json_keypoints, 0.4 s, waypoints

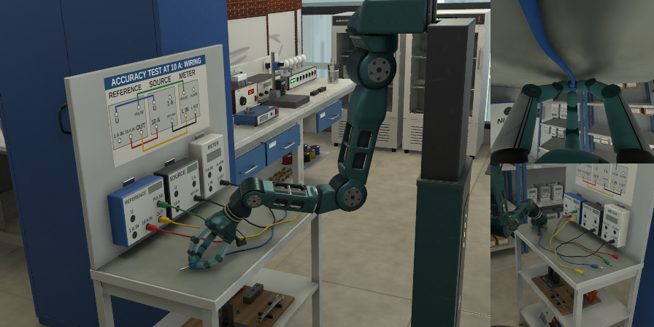R 476 291 824, 38 67 -64, -59 71 38, 10, tips 0 -14 151, 13 7 151, -10 6 151. Base. Camera -275 1485 1535, 42 -86 -30, -90 -43 -5
{"arm": {"points": [429.7, 211.3, 901.3, 484.5, 280.4, 818.6, 466.6, 302.0, 830.2], "thumb": [0.0, -14.2, 150.7], "index": [13.0, 7.5, 151.0], "middle": [-9.8, 5.6, 150.9]}, "base": [0.0, 0.0, 0.000]}

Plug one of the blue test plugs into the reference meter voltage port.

{"arm": {"points": [406.0, 233.5, 1031.4, 479.6, 285.0, 951.2, 474.3, 302.2, 959.9], "thumb": [0.0, 3.2, 141.0], "index": [-9.7, -5.3, 135.2], "middle": [-9.6, 5.3, 150.7]}, "base": [0.1, 0.0, 0.000]}
